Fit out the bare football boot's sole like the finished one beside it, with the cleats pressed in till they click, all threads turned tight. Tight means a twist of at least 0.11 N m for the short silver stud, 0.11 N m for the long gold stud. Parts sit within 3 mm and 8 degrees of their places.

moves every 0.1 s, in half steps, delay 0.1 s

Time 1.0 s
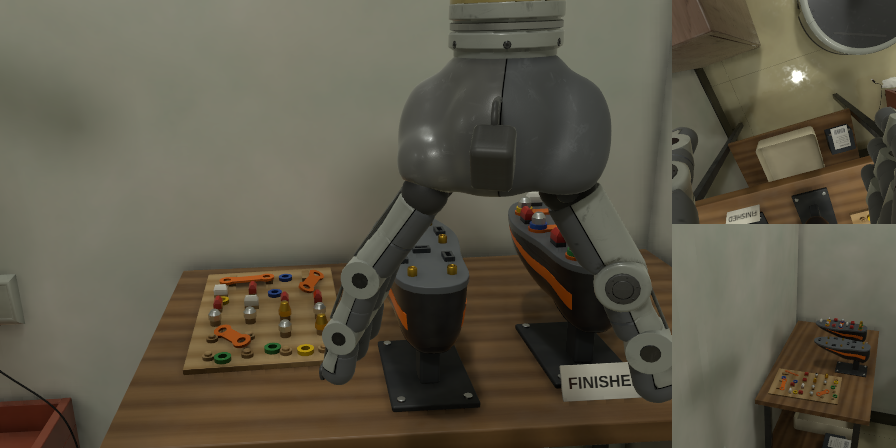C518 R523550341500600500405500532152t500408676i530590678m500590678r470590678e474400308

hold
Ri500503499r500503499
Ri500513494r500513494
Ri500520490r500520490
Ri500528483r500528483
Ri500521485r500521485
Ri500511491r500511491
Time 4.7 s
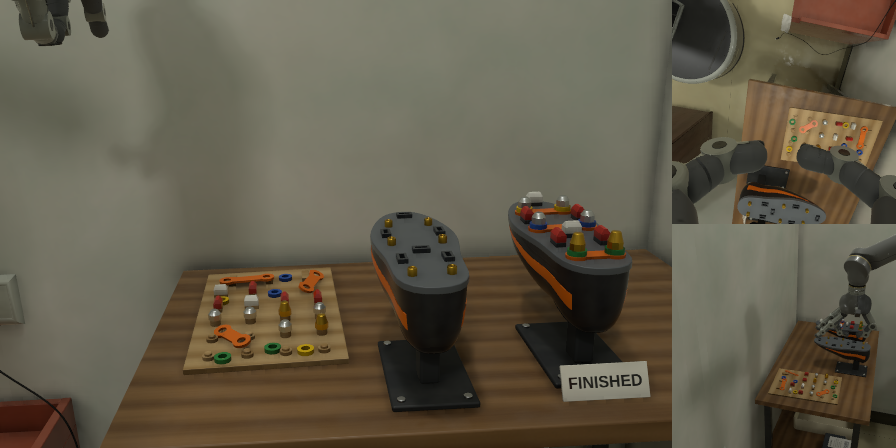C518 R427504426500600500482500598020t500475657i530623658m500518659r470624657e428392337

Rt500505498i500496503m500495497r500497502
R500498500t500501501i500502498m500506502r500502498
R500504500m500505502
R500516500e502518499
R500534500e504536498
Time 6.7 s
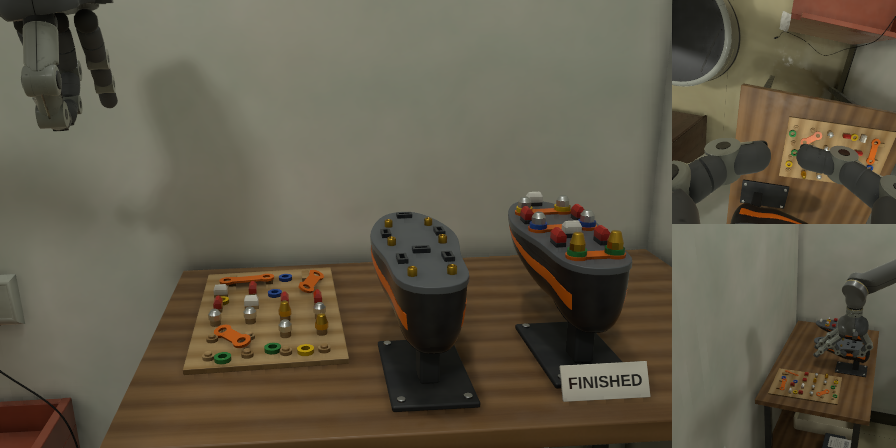C518 R428526426500600500482500598020t500477658i530624657m500521660r470625657e429414337

B527500492
B541500488
B550499485
R501502502500502500500 B556499483
B559499484
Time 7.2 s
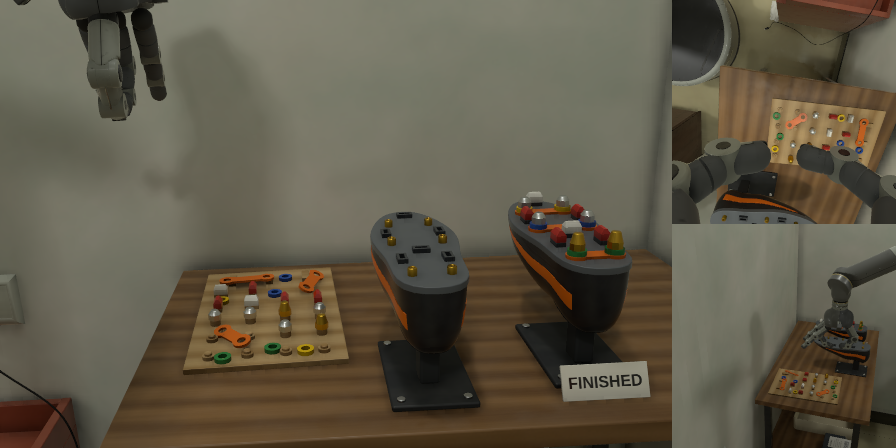C518 R443526447500600500488500599020t500477658i530624657m500521660r470625657e440414358

B558499484
R500500500 B553499485
B545499488
B534500491
B521500495
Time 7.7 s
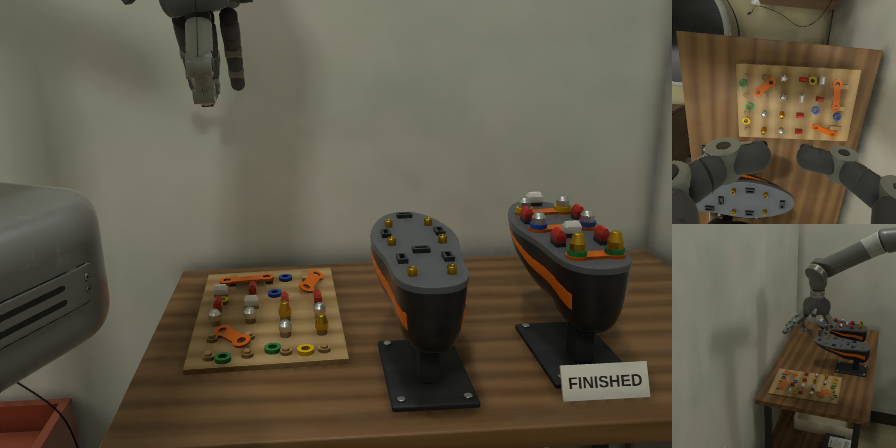C518 R461526470500600500493500600020t500477658i530624657m500521660r470625657e453414381

hold
hold
hold
hold
hold
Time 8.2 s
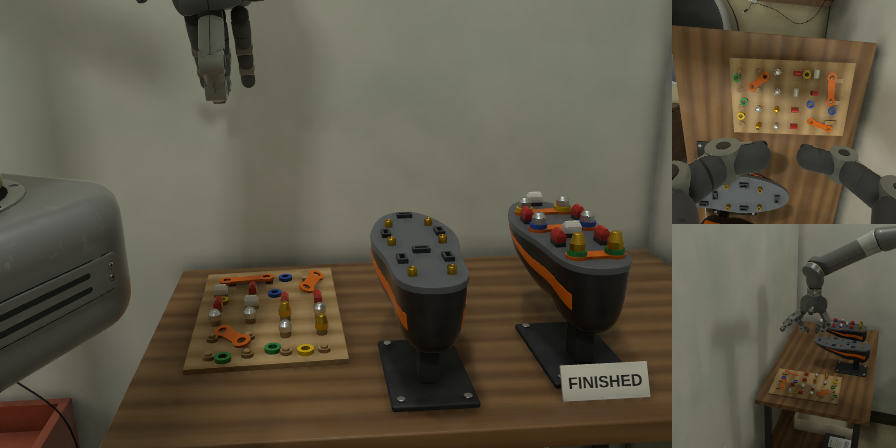C518 R462526472500600500493500600020t500477658i530624657m500521660r470625657e454413383

hold
hold
hold
R507518508503490501500
R517540518505478501500
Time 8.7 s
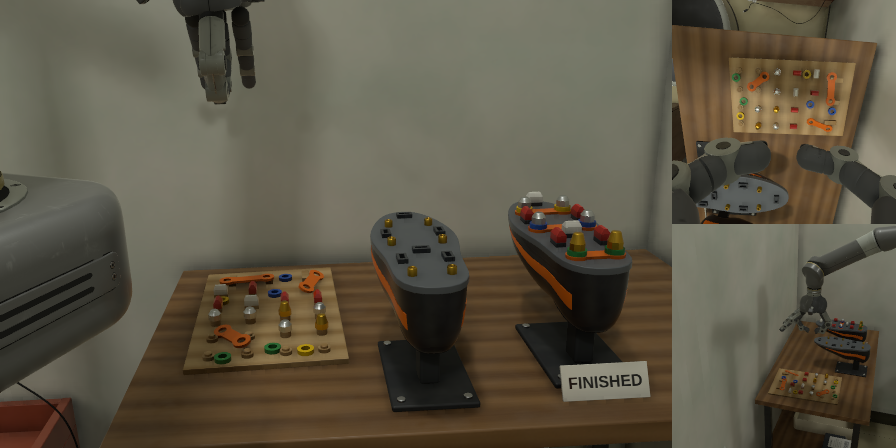C518 R463528473500600501488498599020t500477658i530624657m500521660r470625657e455414384

R529568530508464502500
R536588539511452503500
R542602545514444504500
R547608549516440507500
R548612551515438510500
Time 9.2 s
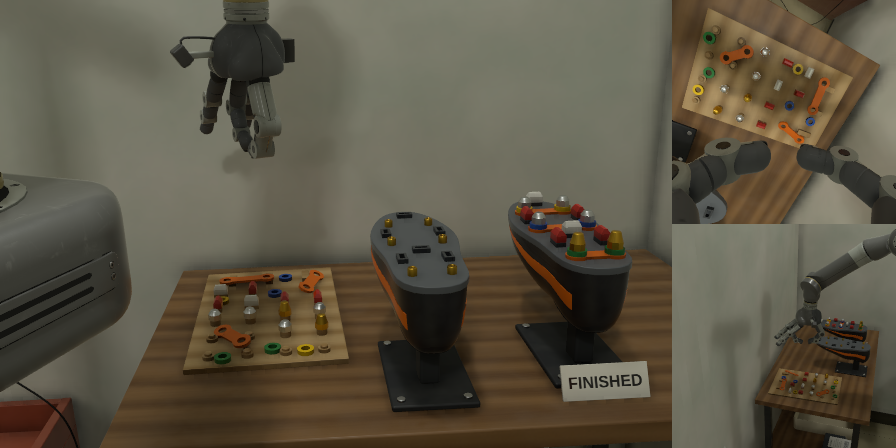C518 R472551483493599509447489584020t500477658i530624657m500521660r470625657e469427396

R548612551513438511500
R544608548512440509500
R543602547510444510500
R541596543509448511500
R538592543509450511500
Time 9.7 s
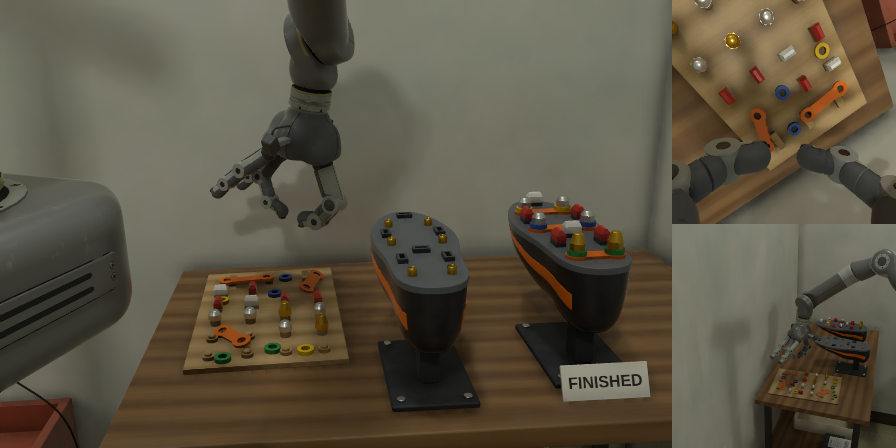C518 R483580496477597509413475543020t500477658i530624657m500521660r470625657e491459408

R527576531507464508500
R512554514504484502500
R502528503
R500510500
hold
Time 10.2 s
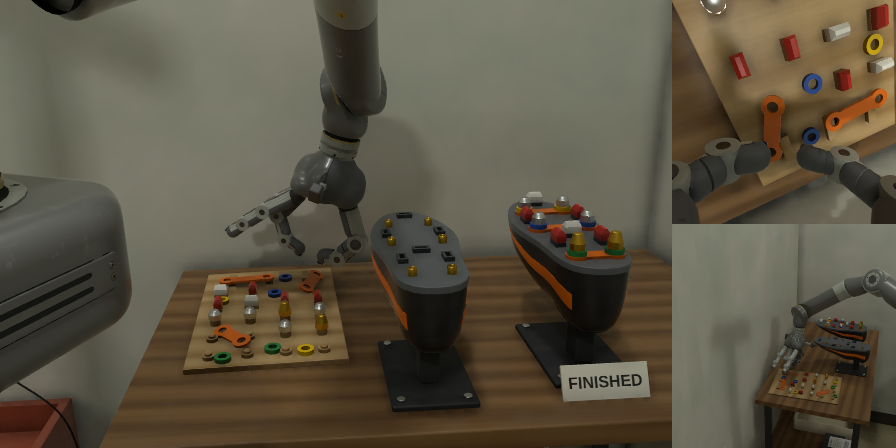C518 R487593501472596508408471526020t500477658i530624657m500521660r470625657e494474412

hold
R500512500
R500526500
R500536500
R500534500
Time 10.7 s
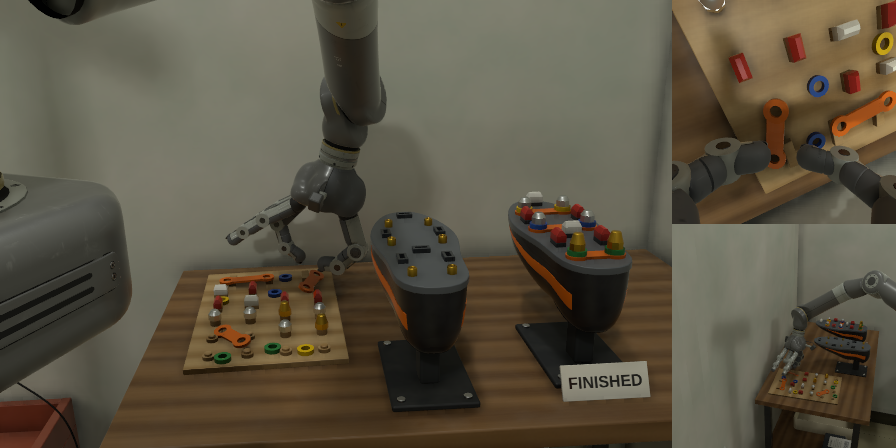C518 R487598501472596508408471527020t500477658i530624657m500521660r470625657e494478413

R500530500
R501520502
R500510500
hold
hold
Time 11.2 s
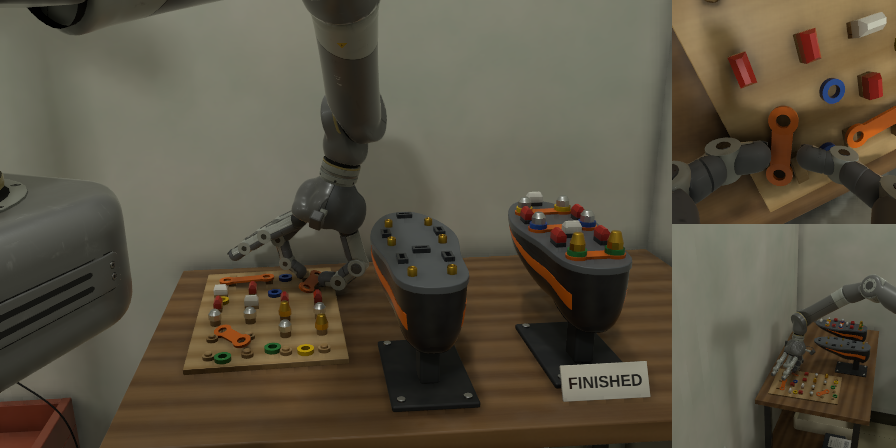C518 R487602501473596508408472527020t500477658i530624657m500521660r470625657e494481414

Rt500505500m500496500
Rt500506500m500495500
hold
Rt500499500m500495500
Rm500495500
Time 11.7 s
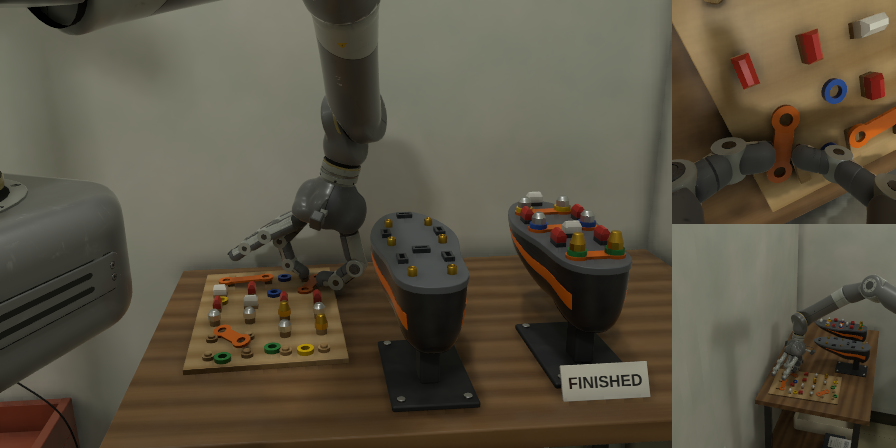C518 R487602501473596508408471527011t500481658i530624657m500516660r470625657e494481414

Rm500495500
Rm500495500
Rm500495500
Rt500501500m500499500
Rt500504499i500497503m500498499r500497503
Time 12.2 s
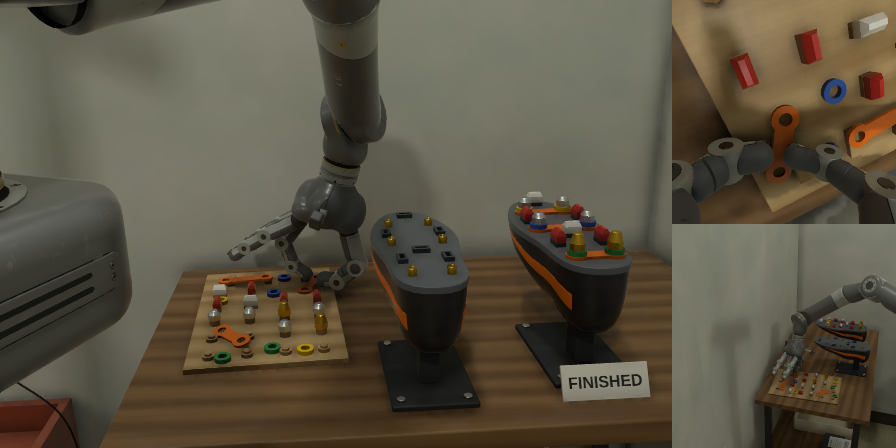C518 R487602501473596508408471527006t500479658i530624657m500509660r470625657e494481414

Rt500505500i500501500m500498500r500501500
Rt500506500
Rt500505500i500501499r500501499
Rt500505500
Rt500505500
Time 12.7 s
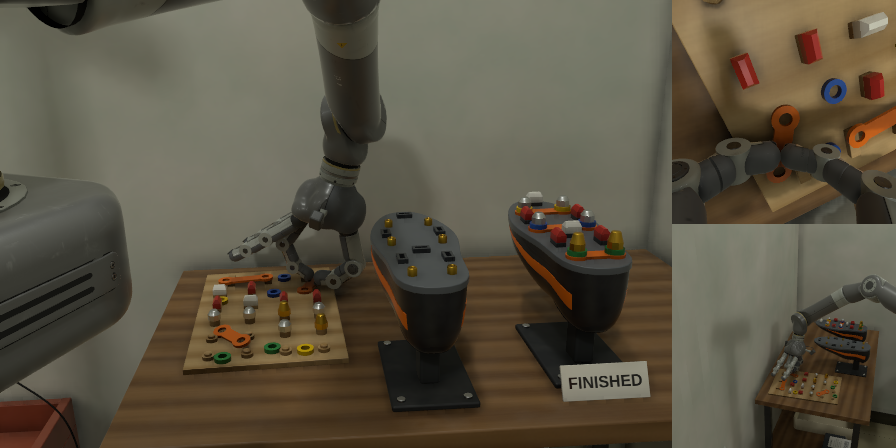C518 R487602501473596508408471527000t500486658i530623658m500507660r470624658e494481414

Rt500505500
Rt500500499i500502498m500498499
Rt500501499i500499500m500496498r500499501
Ri500497502r500497503
Ri500499500
